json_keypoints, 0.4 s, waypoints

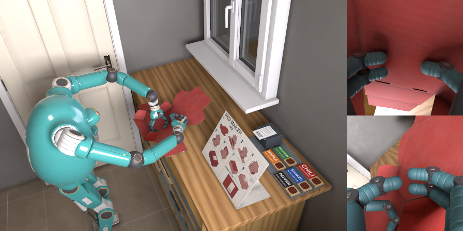R 653 19 100, 38 91 -13, 74 -39 -54, 7, tips 0 -13 129, 12 11 131, -12 11 131. L 529 46 5, 2 -30 -95, 96 26 -6, 43, tips 0 29 129, 12 -31 130, -12 -31 130. Base. Camera 175 -1460 1389, 22 74 -64, 93 -35 -8
{"right": {"points": [606.7, -90.9, 115.8, 642.7, 24.1, 107.5, 662.8, 13.6, 92.9], "thumb": [0.0, -12.7, 129.4], "index": [11.5, 11.3, 130.7], "middle": [-11.5, 11.5, 130.6]}, "left": {"points": [526.4, 82.2, 119.0, 559.0, 54.0, 2.6, 498.3, 37.6, 6.7], "thumb": [0.0, 29.1, 128.9], "index": [11.5, -31.3, 129.6], "middle": [-11.5, -30.6, 130.5]}, "base": [0.0, 0.0, 0.000]}

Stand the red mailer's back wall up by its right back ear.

{"right": {"points": [595.0, -92.2, 114.8, 626.9, 23.6, 104.1, 646.5, 14.4, 91.5], "index": [11.5, 11.1, 130.1], "middle": [-11.5, 7.2, 128.5]}, "left": {"points": [528.4, 82.7, 106.1, 565.4, 55.4, -10.2, 497.7, 37.0, -6.2], "thumb": [0.0, 37.8, 131.9], "index": [11.5, -28.5, 135.6], "middle": [-11.5, -31.1, 130.4]}, "base": [0.1, -0.1, 0.000]}
